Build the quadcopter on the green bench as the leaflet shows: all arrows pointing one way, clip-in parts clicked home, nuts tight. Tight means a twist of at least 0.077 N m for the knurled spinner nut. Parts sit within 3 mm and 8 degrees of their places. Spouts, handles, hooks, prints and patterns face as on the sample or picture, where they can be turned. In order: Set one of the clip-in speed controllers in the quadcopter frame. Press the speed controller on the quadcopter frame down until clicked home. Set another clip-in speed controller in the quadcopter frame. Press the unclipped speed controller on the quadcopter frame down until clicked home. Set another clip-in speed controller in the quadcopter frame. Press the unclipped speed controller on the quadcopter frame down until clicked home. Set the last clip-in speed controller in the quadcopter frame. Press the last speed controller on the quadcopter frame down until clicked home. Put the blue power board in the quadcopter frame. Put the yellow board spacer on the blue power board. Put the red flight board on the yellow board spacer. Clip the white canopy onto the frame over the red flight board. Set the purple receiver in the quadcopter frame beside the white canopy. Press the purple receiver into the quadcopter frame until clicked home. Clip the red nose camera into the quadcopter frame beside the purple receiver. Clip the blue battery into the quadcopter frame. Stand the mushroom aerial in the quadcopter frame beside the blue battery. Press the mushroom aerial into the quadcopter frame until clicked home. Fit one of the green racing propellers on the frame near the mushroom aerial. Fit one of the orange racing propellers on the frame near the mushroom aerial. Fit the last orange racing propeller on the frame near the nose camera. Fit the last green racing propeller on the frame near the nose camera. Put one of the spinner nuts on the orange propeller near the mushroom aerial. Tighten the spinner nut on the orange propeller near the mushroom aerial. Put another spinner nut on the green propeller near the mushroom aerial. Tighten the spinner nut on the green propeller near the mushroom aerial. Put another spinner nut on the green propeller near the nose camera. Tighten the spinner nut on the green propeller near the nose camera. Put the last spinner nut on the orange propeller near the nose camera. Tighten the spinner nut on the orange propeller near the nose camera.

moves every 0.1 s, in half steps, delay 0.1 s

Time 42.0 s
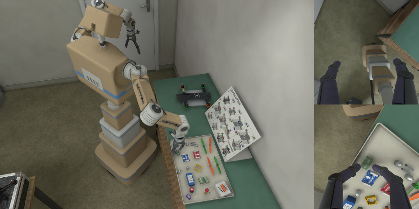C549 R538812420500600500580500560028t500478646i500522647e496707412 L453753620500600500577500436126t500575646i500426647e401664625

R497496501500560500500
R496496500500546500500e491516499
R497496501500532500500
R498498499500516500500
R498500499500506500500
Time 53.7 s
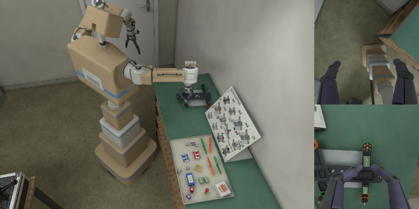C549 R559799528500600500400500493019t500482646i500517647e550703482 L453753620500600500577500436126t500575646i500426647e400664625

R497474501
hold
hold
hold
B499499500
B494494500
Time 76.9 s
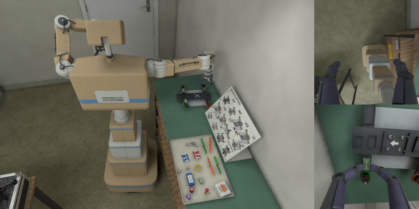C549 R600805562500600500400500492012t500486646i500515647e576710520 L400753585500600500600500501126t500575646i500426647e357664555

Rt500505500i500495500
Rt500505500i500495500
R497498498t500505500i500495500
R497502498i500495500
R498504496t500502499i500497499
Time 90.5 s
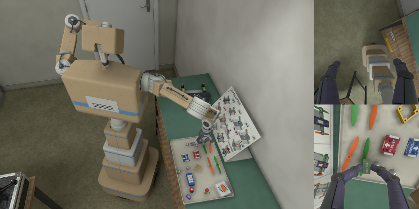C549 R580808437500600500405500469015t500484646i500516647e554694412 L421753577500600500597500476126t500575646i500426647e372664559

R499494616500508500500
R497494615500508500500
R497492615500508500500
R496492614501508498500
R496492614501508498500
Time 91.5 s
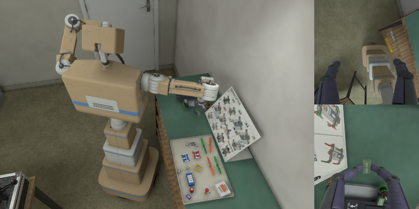C549 R580806498500600500401500483015t500484646i500516647e574705450 L422753577500600500597500476126t500575646i500426647e372664559

R512490609501508498500e502510610
R532488603501508498500
R554488594501508498500
R565492571501506498500
R568494550501504498500
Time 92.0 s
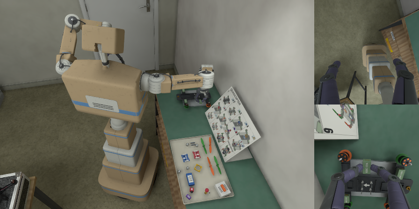C549 R588804525499600500400499491015t500484646i500516647e574708477 L421753577500600500597500476126t500575646i500426647e372664559

R563498528501504498500
R550504513
R534510506499502497500
R518510501
R505504499
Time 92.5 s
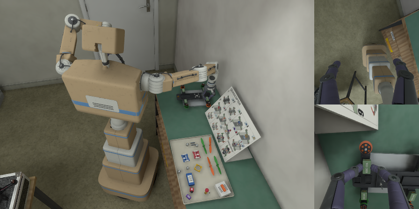C549 R602806531499600500400499493015t500484646i500516647e568712495 L421753577500600500597500476126t500575646i500426647e372664559

R499500497501500498500
hold
R496496495
Rt500512495i500482492
R494498494t500513495i500481492
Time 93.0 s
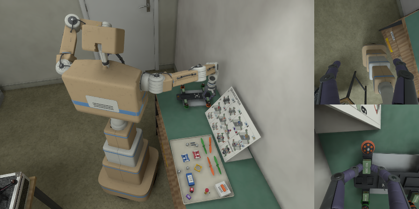C549 R603807531500600500400500493015t500484646i500516647e567713496 L421753577500600500597500476126t500575646i500426647e372664559

R494502494500502500500
R494504494
R495504497
R495504497
R495506497
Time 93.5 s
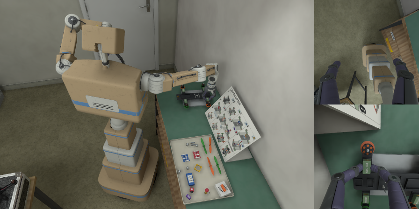C549 R602808531500600500400500494015t500484646i500516646e567714496 L421753577500600500597500476126t500575646i500426647e372664559

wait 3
Rt500510496i500485494
Rt500503499i500495498
Rt500499500i500501500
R495496497t500497500i500503500
Rt500495500i500504500
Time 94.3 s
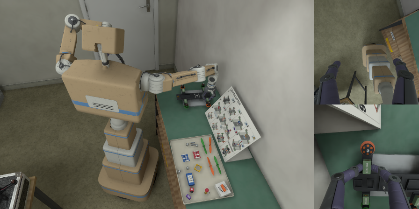C549 R602809531500600500400500494017t500484646i500517646e566715497 L421753577500600500597500476126t500575646i500426647e372664559

R495492497
R495488497
R495484497t500499500
R493484496t500505500i500495500
R493484496t500505500i500495500
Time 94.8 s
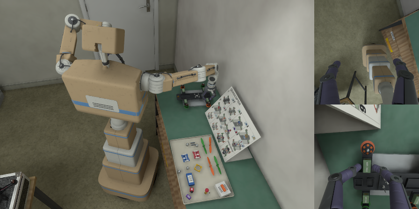C549 R602808531500600500400500494025t500479646i500521647e566714496 L421753577500600500597500476126t500575646i500426647e372664559

R495486497t500505500i500495500
R495488497t500505500i500495500
R495488497t500505500i500495500
Rt500505500i500495500
Rt500505500i500495500
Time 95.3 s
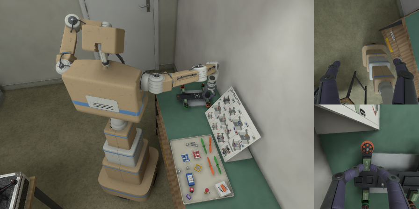C549 R602805531500600500400500494010t500487646i500514647e567712495 L421753577500600500597500476126t500575646i500426647e372664559

Rt500505500i500495500
R495498497t500505500i500495500
R495500497t500504500i500495500
R495502497t500505498i500492497
R495504497t500513494i500480490
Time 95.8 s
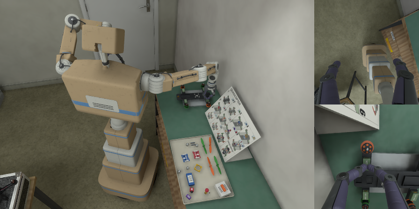C549 R602805531500600500400500494000t500493646i500508647e567712495 L421753577500600500597500476126t500575646i500426647e372664559

R495506497t500508496i500488494
R495506497t500503499i500494498
R495510497t500510495i500484492
R495516497t500518491i500474485
R496520495t500521488i500470481
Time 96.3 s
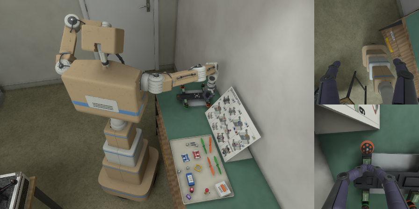C549 R602806531500600500400500494000t500495646i500506646e567713496 L421753577500600500597500476126t500575646i500426647e372664559

R494524494
R494528494
R494530494
R498498496
hold
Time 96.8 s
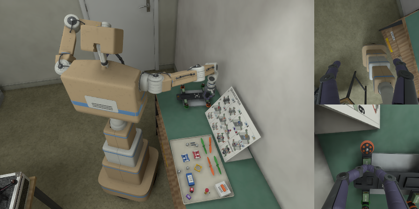C549 R602807531501600501400501495000t500496644i500506645e566714497 L421753577500600500597500476126t500575646i500426647e373664559

R499500497
hold
hold
hold
R494496494t500517491i500473485
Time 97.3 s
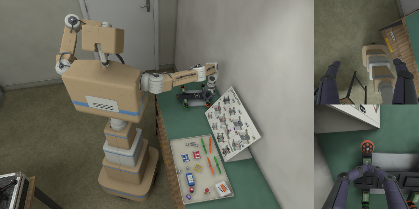C549 R602807532500600500400500494000t500496645i500506646e566714497 L421753577500600500597500476126t500575646i500426647e372664559

R494492494t500507496i500486493
R492480493t500485501i500511500
R489466496500502500500t500479501i500519501
R476464493500510500500
R461470487500518500500
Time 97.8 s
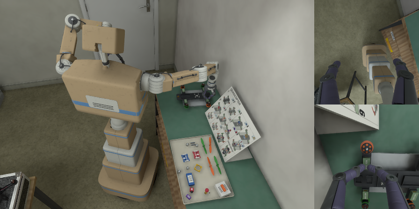C549 R602804531500600500400500494013t500484646i500513646e568711494 L422753577500600500597500476126t500575646i500426647e372664559

R444484474500528500500
R429496463500540500500
R422502443500552500500
R427506427500560500500
R442508410501566503500
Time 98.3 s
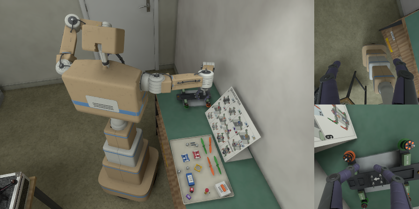C549 R588801524501600500403501524034t500474646i500525647e574709477 L421753577500600500597500476126t500575646i500426647e372664559

R456508402501568503500
R464508395501570503500
R469506396501570503500
R471506395499568502500
R471506395499568502500
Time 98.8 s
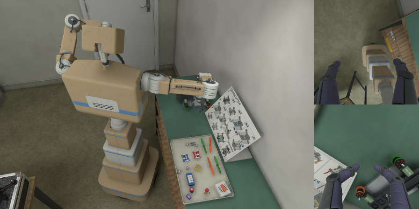C549 R577804499501600500435500576034t500474646i500525647e575706453 L421753577500600500597500476126t500575646i500426647e372664559

R471506395499570502500e481476419
R472504398502568501500e472476421
R471502399502568501500e467476422
R471502395500568500500
R470502397499568502500
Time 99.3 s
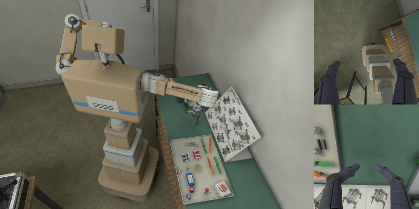C549 R570806472500600500491500600034t500474646i500525647e568699431 L421753577500600500597500476126t500575646i500426647e372664559

R471502395500568500500
R472502398500568500500e446478431
R469502398500568500500e438484431
R465502398500568500500e434486435
R463500401500566500500e433486444
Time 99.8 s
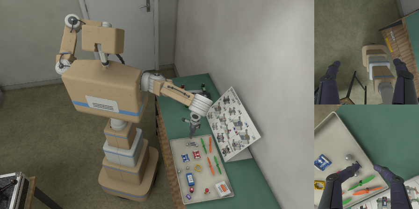C549 R563807445500600500552500585034t500474646i500525647e554692413 L421753577500600500597500476126t500575646i500426647e372664559

R462502403502566501500e439482457
R462504408502564501500e455472474
R466506415500556500500e470478484
R472508425498546499500e478488490
R477512440500536500500e481502489
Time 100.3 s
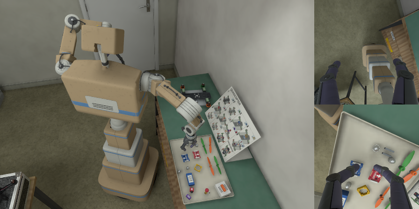C549 R554808421500600500590500543034t500474646i500525647e540687402 L421753577500600500597500476126t500575646i500426647e372664559

R481514457500526500500e482510487
R488514472500514500500e487516490
R492514486
hold
R498500496
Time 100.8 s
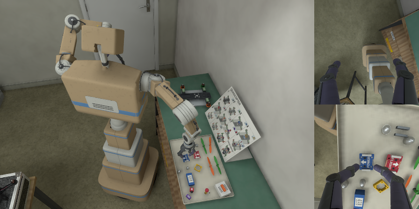C549 R550813411500600500597500524034t500474646i500525647e536689400 L421753577500600500597500476126t500575646i500426647e372664559

hold
R498498499
R498500499
R497510501e492518493
R499518502e483532485
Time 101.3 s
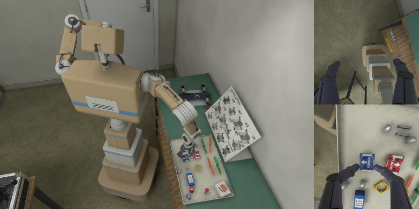C549 R550813410500600500597500525034t500474646i500525647e536689400 L421753577500600500597500476126t500575646i500426647e372664559

R499520502e483534485
R497516501e486528489
hold
R498502499t500505500i500495500
hold
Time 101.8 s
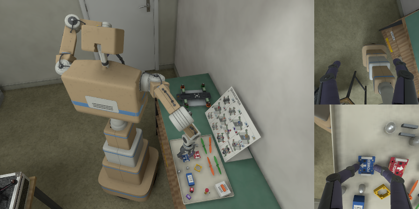C549 R550817411500600500597500525033t500475646i500524646e532696397 L421753577500600500597500476126t500575646i500426647e372664559

R497502498500502500500t500505500
Rt500505500i500495500
Rt500505500i500495500
Rt500505500i500495500
Rt500502499i500496499
R498502499t500505498i500490497
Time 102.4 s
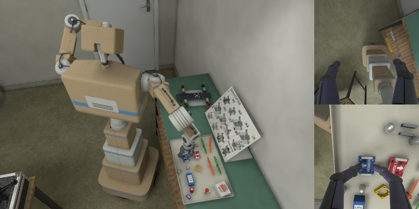C549 R550817411500600500597500524025t500481647i500522647e532696397 L421753577500600500597500476126t500575646i500426647e373664559

Rt500509496i500486495
R497500498
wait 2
R497486501500498500500e512482507
R500472504500494500500e523466516
R507464520500486500500e541456529
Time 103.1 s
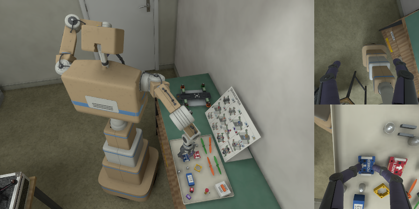C549 R550816411500600500597500525025t500480646i500522647e533695397 L422753577500600500597500476126t500575646i500426647e373664559

R513462540500476500500e549458536
R522466562500464500500
R529472577500454500500
R533480589500444500500
R535486595500438500500
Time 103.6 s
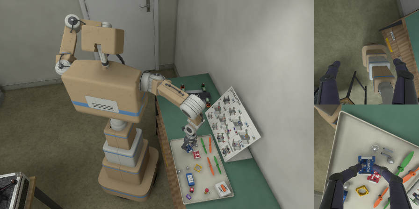C549 R556808425500600500585500552024t500480646i500522647e545686406 L421753577500600500597500476126t500575646i500426647e372664559

R534490599500434500500
R533492598500434500500
R527492600500432500500e551524556
R523492599501434498500e544526551
R519490602503434499500e540534554
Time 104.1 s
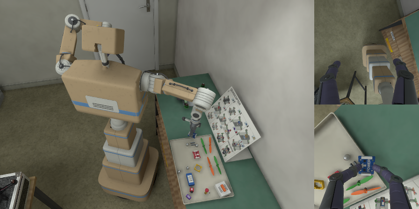C549 R565806452500600499540501592024t500481646i500522647e560688421 L422753577500600500597500476126t500575646i500426647e372664559

R517490601500434500500
R517490601500434500500
R519490602500434500500
R517490601501434498500
R517490601501434498500
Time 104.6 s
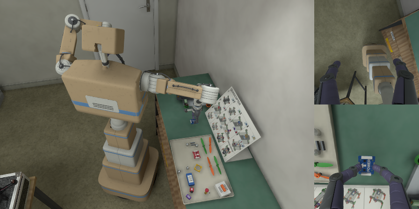C549 R570804479500600500480500598024t500481646i500522647e570697436 L421753577500600500597500476126t500575646i500426647e372664559

R517488601500434500500
R518486603500434500500
R518486603501432498500
R518486603501432498500e506526592
R517486601499432497500e499522597
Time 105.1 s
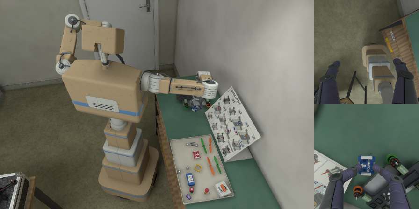C549 R575802506499600500427499569024t500481646i500522647e575707456 L421753577500600500597500476126t500575646i500426647e372664559

R520484600499434497500e492518600
R517488598500434500500e485516600
R517488594501438498500e479504602
R514492583501446498500e475492594
R512494574501454498500e469484591
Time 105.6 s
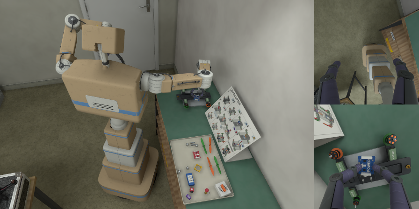C549 R580799532499600500402499518024t500481646i500522647e573711481 L422753577500600500597500476126t500575646i500426647e372664559

R511500560501464498500e467488576
R510506543502476497500
R505510526502488497500
R500510512501496498500
R498506503
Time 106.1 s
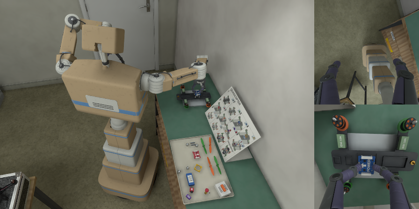C549 R583801545500600500400500494024t500481646i500522647e566709498 L421753577500600500597500476126t500575646i500426647e372664559

hold
hold
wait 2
R496496495
hold
R496496495
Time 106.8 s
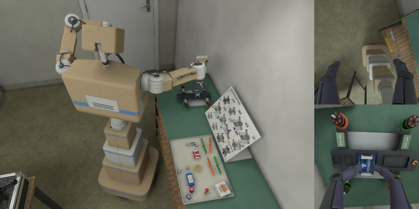C549 R583802546500600500400500494024t500481646i500522647e565710499 L421753577500600500597500476126t500575646i500426647e372664559

R496496495
hold
hold
hold
R497500498
R497506498
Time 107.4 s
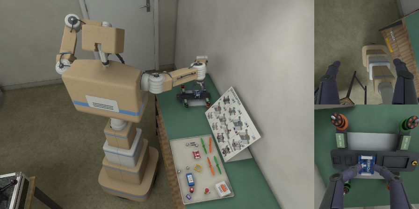C549 R583802545500600500400500494024t500481646i500522647e566710499 L421753577500600500597500476126t500575646i500426647e372664559

R495508497
R495508497
R497506498
R497506498
R497508498
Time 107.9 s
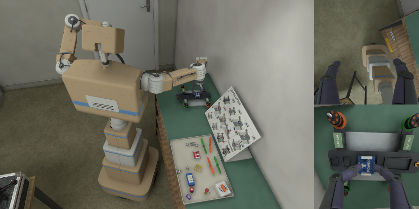C549 R583805545500600500400500494024t500481646i500522647e565711500 L421753577500600500597500476126t500575646i500426647e372664559

R497508498
R497508498
R497506498
R498502496
hold
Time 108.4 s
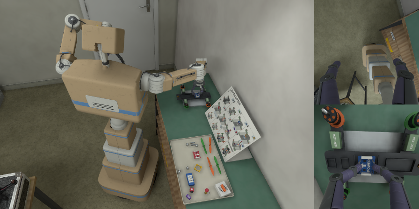C549 R583808546500600500400500494024t500481646i500522647e564713501 L421753577500600500597500476126t500575646i500426647e372664559

hold
hold
R495496497500498500500t500508497i500488496
Rt500502499i500494498
Rt500496500i500501500
R497494498t500494500i500504500
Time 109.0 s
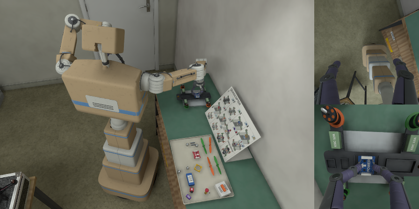C549 R583808545500600500400500493025t500480646i500521647e564713500 L421753577500600500597500476126t500575646i500426647e372664559

Rt500494500i500505500
R498492496
R498482496t500499500
R496468495t500494500i500506500
R495458488i500506500
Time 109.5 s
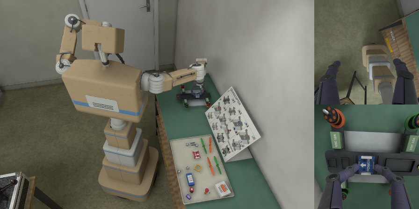C549 R583807545500600500400500493035t500474646i500526646e565713500 L421753577500600500597500476126t500575646i500426647e372664559

R494458475500502500500
R492468451500504500500
R489484428500506500500
R488496410499508502500
R488502395499508502500
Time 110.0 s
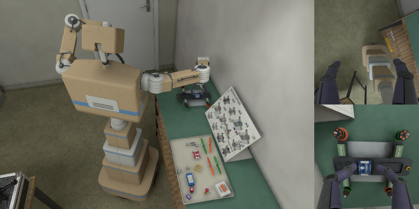C549 R582799536501600501400501496047t500468646i500531646e571708488 L421753577500600500597500476126t500575646i500426647e372664559

R485506387499510502500
R486506385500512500500
R484506389500514500500
R484506389499512502500
R486508390499512502500
